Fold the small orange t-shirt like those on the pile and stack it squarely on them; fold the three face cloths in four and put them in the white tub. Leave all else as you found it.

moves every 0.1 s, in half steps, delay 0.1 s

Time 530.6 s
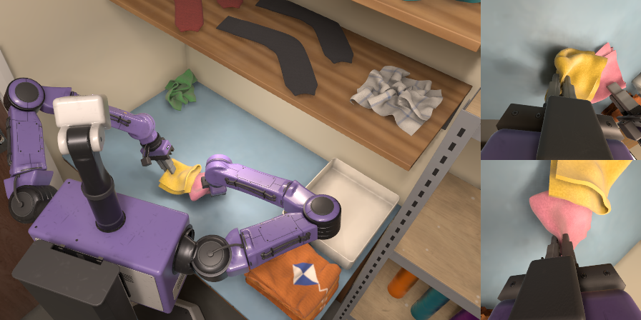C549 R489780460490593536476462589009e561714391 L451781477536593492590463477009e360688462

R504442520499500496500 L504442520507500504500e497478484
R502442524 L504442525507500504500e501478485
R504444527499500496500 L506444527509500505500e504478487
R505446529e489480513 L505446529509500505500
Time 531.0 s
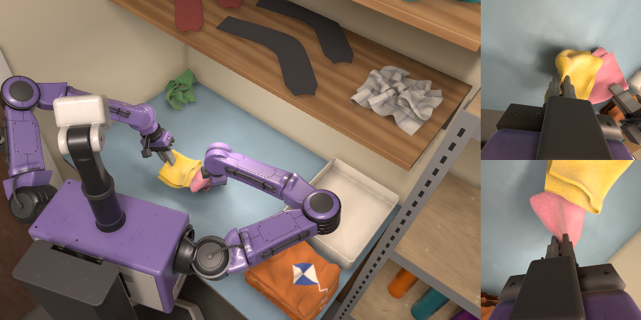C549 R489771463492593536475463590009e559709392 L451771480534594495591466476009e360684460

R504448531501500496500e489482515 L504448531509500505500
R504450531501502496500 L504450531509500505500
R504452533 L504450533509502505500
R502454532501504496500 L503454535509502503500
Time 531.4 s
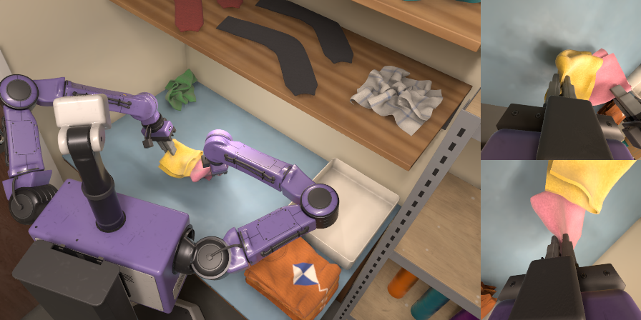C549 R490763468494593536475463590009e558706395 L452763485531595499592469474009e361682458

R503454535 L504454537509502503500
R502456537503504497500 L506456540509502503500
R502456539503502497500 L504456544511502504500
R504458539504502495500 L504458544509502503500
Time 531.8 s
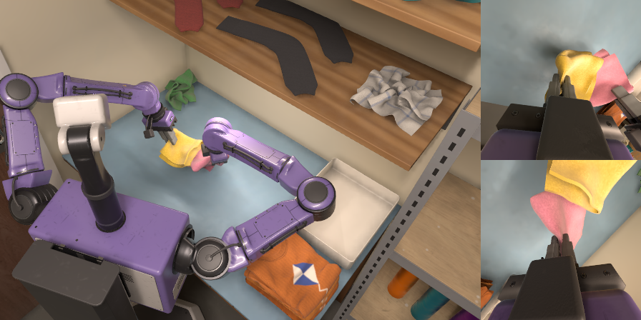C549 R490756473496593537476463590009e555702397 L453756491530595504592472472009e363680457

R502462539 L504462544509502503500
R502466537503504497500 L503468541509502503500
R501474528e488494517 L502476532
R502482520 L501482522
